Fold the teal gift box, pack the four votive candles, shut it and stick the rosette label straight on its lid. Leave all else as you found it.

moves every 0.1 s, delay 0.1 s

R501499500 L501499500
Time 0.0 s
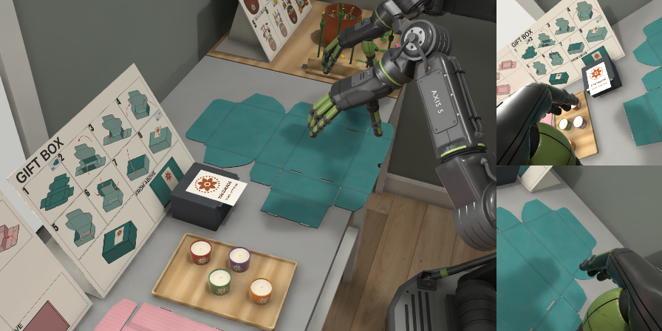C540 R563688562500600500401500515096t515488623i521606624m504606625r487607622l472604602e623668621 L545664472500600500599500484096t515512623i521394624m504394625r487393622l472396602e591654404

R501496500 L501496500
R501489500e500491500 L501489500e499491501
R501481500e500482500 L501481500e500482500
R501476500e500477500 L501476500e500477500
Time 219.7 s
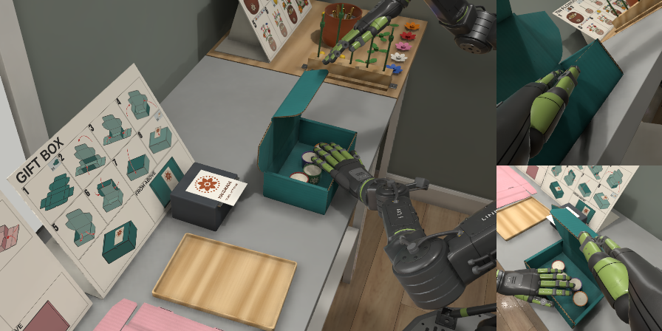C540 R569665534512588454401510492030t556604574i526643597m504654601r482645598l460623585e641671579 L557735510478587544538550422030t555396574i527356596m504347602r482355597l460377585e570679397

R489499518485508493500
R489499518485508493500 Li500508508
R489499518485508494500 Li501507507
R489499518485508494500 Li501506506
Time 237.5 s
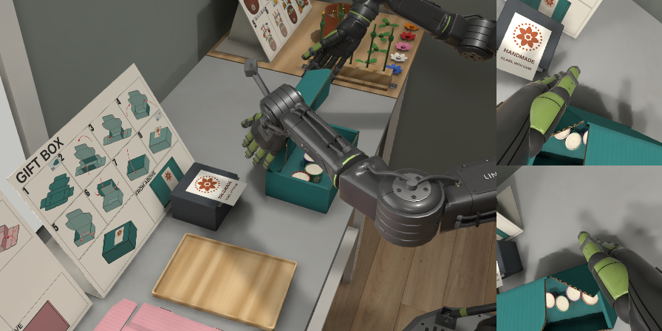C540 R545681552476540411451574546028t556604574i526641600m504653602r482644598l460623585e640674577 L520684503550541576567426497029t555396574i527358599m504347602r482355597l460377585e558647401

R489500478502501500500 Li500497496
R498499492
hold
hold
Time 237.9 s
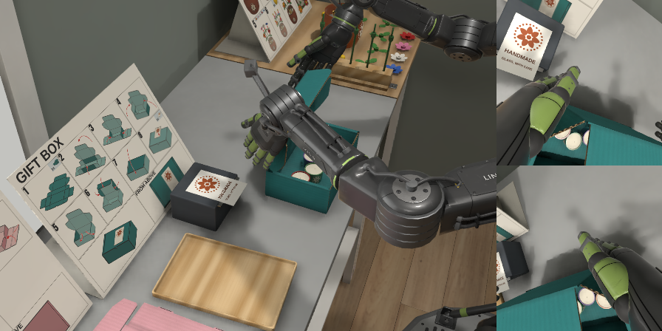C540 R538682545477541412453574547028t556604574i526641600m504653602r482644598l460623585e633673572 L519684503550541576567426497028t555396574i526360601m504347602r482355597l460377585e558647401

hold
hold
hold
L502499499
hold
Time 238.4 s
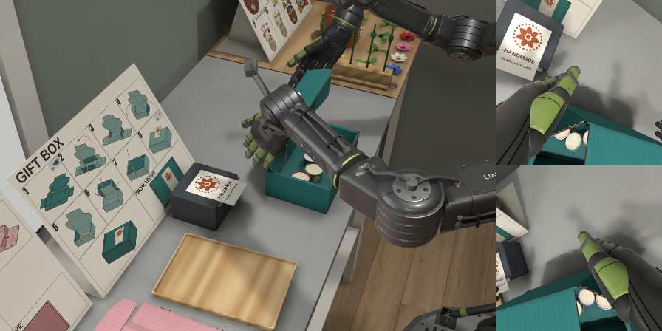C540 R538682545477541412452574547028t556604574i526641600m504653602r482644598l460623585e633673572 L520684503550541576567426497028t555396574i526360601m504347602r482355597l460377585e558647401

hold
hold
R497499486500506502500 L507499510501497501500
R494499474501512504500 L512499521501493502500e498497507
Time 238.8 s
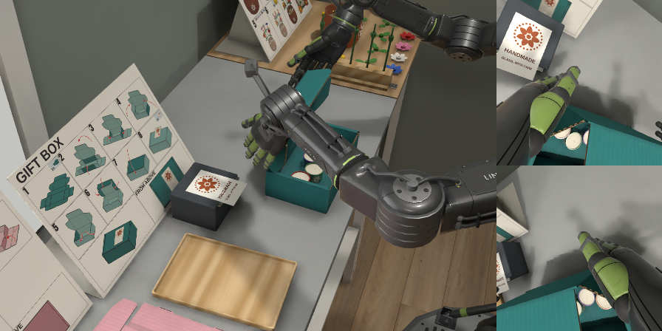C540 R538682545477541412452574547028t556604574i526641600m504653602r482644598l460623585e633673572 L520684503550541576567426497028t555396574i526360601m504347602r482355597l460377585e558647400

R493500475501515503500 L514499524501491503500e497493509
R492499484500517502500 L511499522501490502500
R490498489499518502500 L507499517502488501500
R490498492499518501500 L502499513502485500500
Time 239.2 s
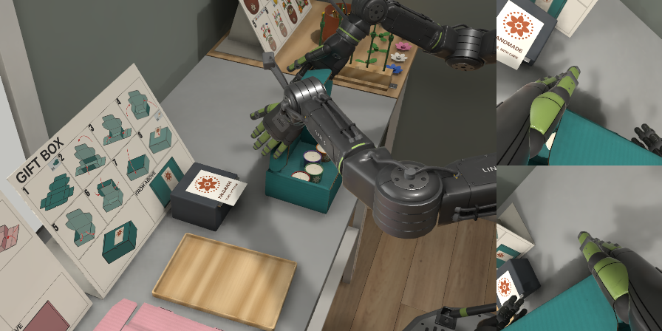C540 R533682536454541421463572558029t556604574i526641600m504653602r482644598l459624584e634678569 L524684513537541583569428505028t555396574i526360601m504347602r482355597l460376584e557645403

R491498492499518501500l501499501 L500499510501484499500
R491499492499517502500 L500498510501485499500l501502502
R494502493499511501500 L501498511502485500500
R498504495l501497503e499502497 L501499511502485500500r500500499l501503503
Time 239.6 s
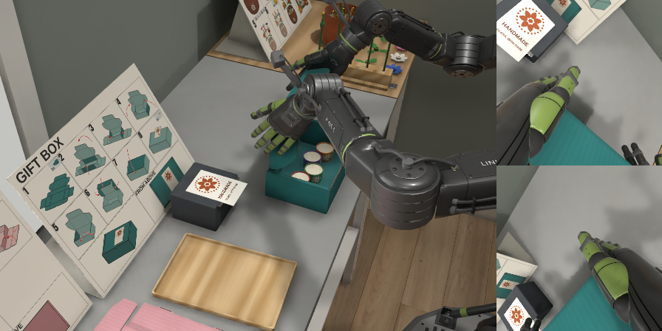C540 R528682534435539435478572565029t556604574i526641600m504653602r483647595l460625583e632680565 L523684517517540590566428520028t555396574i526359601m504347602r482354596l460375583e556643405

R500504496r499498503e501501500 L502502509502491499500
L503505506501497499500r500503503l501502503
R500502498498499501500r498497504l499499502 L503504504r499504505l501504505
Ri501503496r498496505l499497504 Li500497496r499505506l500503504
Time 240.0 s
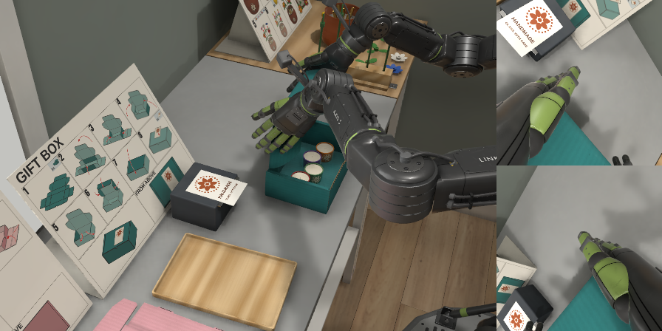C540 R528683534435540436480572566029t556604574i526641600m504653602r483648594l461624583e631680565 L522685519505540591564428528028t555396574i526359601m504347602r484352593l461376583e556643408

Rl499497504 Li500497495r498505506l500504504
R500500497r498495506 Li500501500r497503504l500503504
Rr498495506l500497504 Li501497496r497503504
Ri500502497r498495506l500497503 Lr497504505
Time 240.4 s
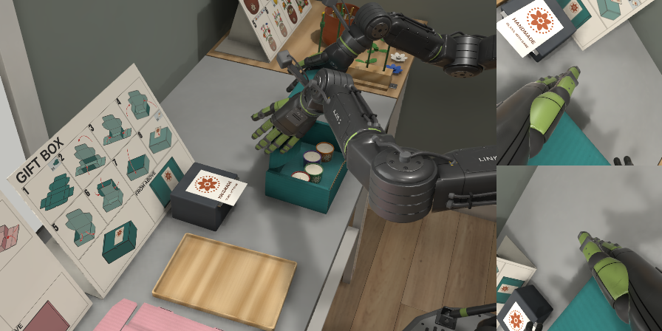C540 R528683534435540436479572566029t556604574i527642599m504653602r483647595l460623585e631680565 L522685519505541591564428528028t555396574i526360601m504347602r484353595l461377585e556643409

Rr498494506l500497503 Lr497505506l499502503
Rl500496504 Lr497506507l499502502
R501501496498499502500l500498502 L505502503503501500500i500501500r497507508l500503503
R508502493501499508500r498494506 L512504499506501506500i500497496
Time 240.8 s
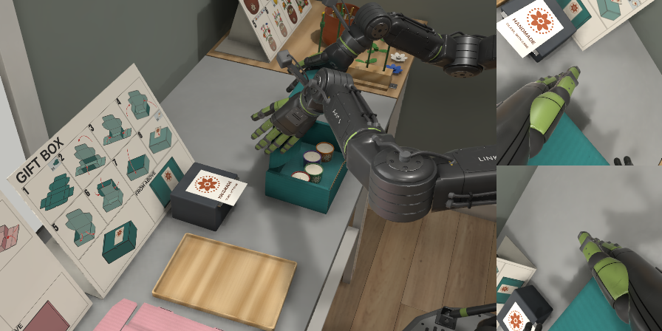C540 R528683534435540436479572566028t556604574i527641600m504653602r483646596l460622586e631680565 L522685519505541591564429529028t555396574i527359600m504347602r483353595l460378587e556643409

R515504489504499514500 L520506496509501512500
R520506486505499517500r498494506l500499501 L524508495510501514500r497507507e507529482
R520508486505498518500r497494507 L524509495510501515500i500497496l499499498e511541482
R519509487505498518500r497494507 L524510496510501515500i500501500l499499498e514546484
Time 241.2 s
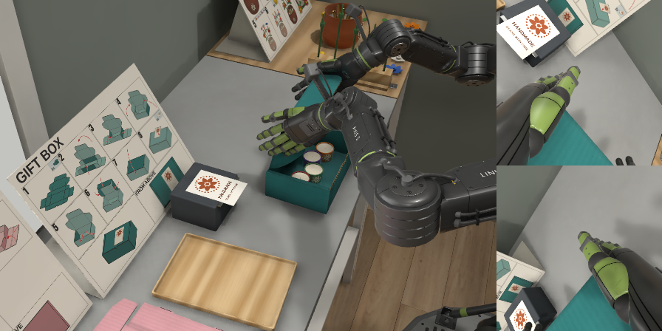C540 R533685532429534439468562572028t556604574i527641600m504653602r483646596l460622586e640687566 L527687517499535594575439523028t555396574i526359600m504347602r483355597l461380589e557649402

R518510487504498518500 L523512496511501515500i500497496l499499497e518547486
R518512487504498518500l500499501 L523513496511501515500r495506507l499499497e522549487
R518514486505498518500i500503496r497493508 L522514497511502515500l499498496e527551489
R517515486505498518500i500503495r497492508 L521516497510502515500r495507508l499497495e533554490
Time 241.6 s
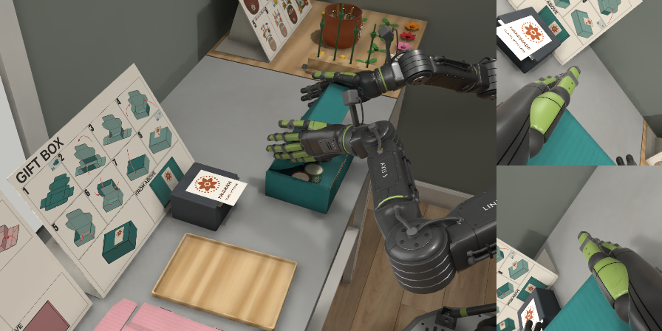C540 R542689528421520442453541578028t556604574i527641600m504653602r483646596l460623585e655696565 L536690513492521597590460516028t555396574i526359600m504347602r483353596l461380588e564667396

R515516487504498518500i500503495r497492509 L521517497510502515500i501497495r495507508l498497494e539555492
R514516487504498518500i500503495 L520518499511502515500i501497495l498496493e547556495
R514517487505497517500i501503494r497491510 L519519499510503514500i501497494l499496493e553554499
R512517488507494512500i501503494r497492509 L516518498505505512500i501497495l499496493e545538498
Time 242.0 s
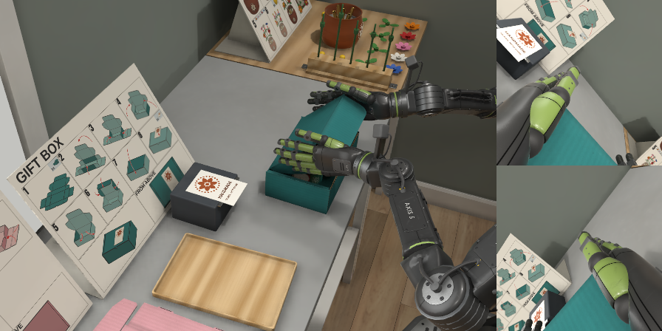C540 R549695525417507444446518582029t556604574i526642599m504653602r482647595l460623585e669706557 L542696510488507599598483513029t555396574i527358599m504347602r482352593l459376584e580689391

R511515490508491506500i501503494 L513516498499508510500i501497495r495509510l499497493e529520496
R508511494510489501500i501503493r498491510 L510513498494510508500i500498494r495510511l499497493e510503491
R506509496511488497500i501504493r498490511 L508510497490512506500e494490488
R506507498512488495500i500501498l501498503 L506508497488512505500i500500498r496510511l501501500e486482487
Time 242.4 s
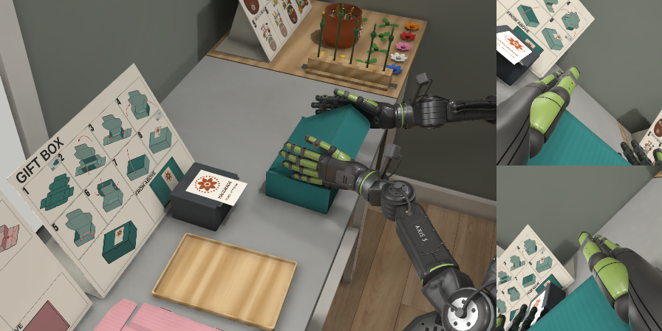C540 R553700524423511437437500577031t556604574i527645594m504653602r481648594l459623585e677707556 L546702507496512599600500504030t555396574i527356596m504347602r481352594l458373578e592697388

R507506499513487494500i499498503r499490511 L506507496488512504500i500500502r497510511l502504506e483478488
R507505501513487493500r499489511l502499502 L505507495487512504500i500499501r498511511l502506509e480474488
R506505503513488493500i500498503 L504506494486512504500i500501502r499510510l501504506e476469490
R506504504513488493500i500499502r501489510l500501499 L503504493486512504500r500511510e474464492
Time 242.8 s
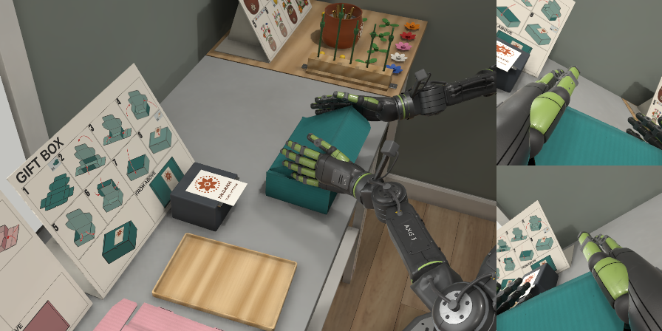C540 R556703524435531430425492566030t556604574i527644595m504653602r480644598l461622587e674695573 L547705505509531595599509487030t555396574i527355595m504347602r479355597l460377584e585688383

R507504505513488492500r501491508l499501498 L502504492486512505500r501510509e475461494
R507504506514489492500l499502497 L501504492486511505500r501509507l500499500
R507503506513490494500r500496503l500501499 L501503492487510505500r501507506
R505502504508493496500r499498502 L501502494491506503500r501504503
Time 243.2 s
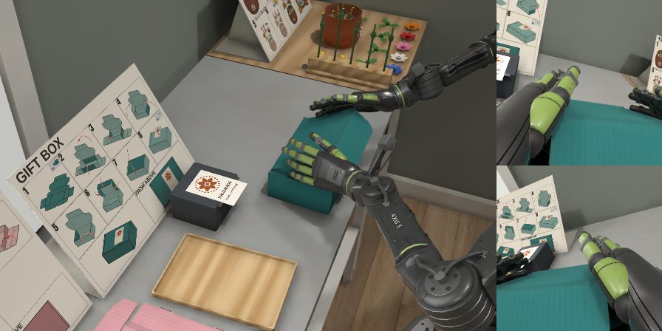C540 R559706526451552430415488551030t556604574i527643597m504653602r483637605l460623585e669678585 L548708502520551583594513469030t555396574i527356596m504347602r481363604l460377585e574673380

Rr499500501 Lr500502502l500500499
Rr499501499l500501499 Lr499500500l499499498
Rr499500500 Lr499499499l500500499
R501498501501500499500r498501499 L500499499499501500500r499498499l500501501
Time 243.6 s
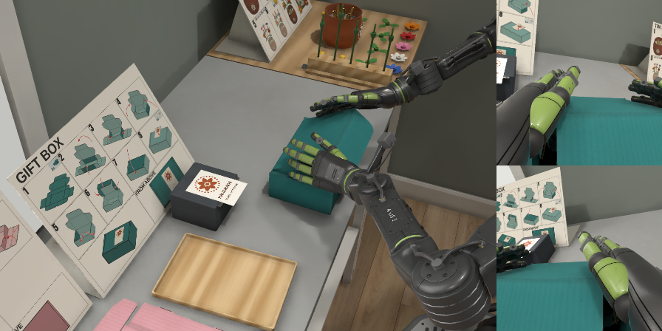C540 R560706526455556430412487546030t556604574i527643597m504653602r483638604l460624584e667672588 L549708501522556580593513465030t555396574i527356596m504347602r483363605l460376584e571667380

R506493502505496496500r498503498 L500499497495504501500r499497498l500501501
R512489503509492492500r498503497 L500499494490507503500r498497498
R514487503512489492500 L501498493487509504500r498498498
R514488501514489494500r500504496 L502498493486509504500r498497497
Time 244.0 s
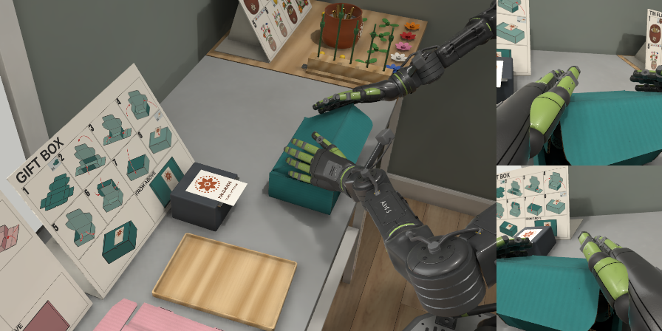C540 R563704527465565433408490538030t556604574i527643597m504653602r482641601l460624584e665663592 L549709499526565572589512457030t555396574i527356596m504347602r483359601l460377585e568660381

R513489496514489497500e490464506 L501499494486509504500r498497496
R512490492514488500500 L501500496487509504500r498498497
R510491490515487503500r501500499 L498501500486508503500
R509492489515488504500r501500499 L495502504485508503500t499499500r500499500
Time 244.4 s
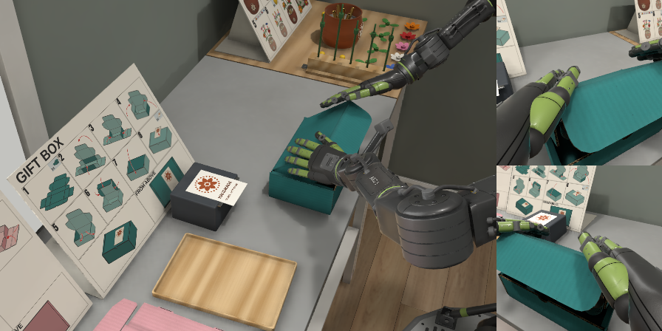C540 R569701526477580444403486519030t556604574i527643597m504653602r482645598l460624584e662648595 L549710496530579553582507443030t555396574i527356596m504347602r481355597l460377585e562643386

R509493489514488503500 L491505510485508503500r501500501
R509493490513489503500 L488507513485506503500t499500500
R508495492510491503500 L489505511488505503500
R506496493507493502500r500500501 L493503508491504502500
